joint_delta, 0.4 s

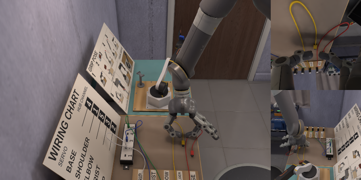R joints -11 46 -3 117 36 44 117, 453 171 38, -22 39 -89, -94 -32 10, 15, tips 0 -20 158, 30 125 156, 0 18 160, -30 125 157. Torso joints 873. Camera 321 830 888, 34 -66 -66, -91 -42 -5

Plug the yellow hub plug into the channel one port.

R504510503499513491498501t500499500i500500500m500500500
